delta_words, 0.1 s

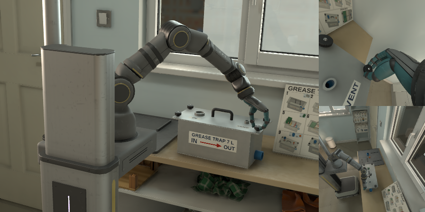R 383 519 1564, 0 100 0, 79 0 -62, 21, tips 13 22 104, 18 56 105, 3 55 105. Base. Camera 692, 1 28 96, 100 -3 0

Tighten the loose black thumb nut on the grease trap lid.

R left 1 away 1 cw 3 close 15t503506499i500496499m501500500 B500500500
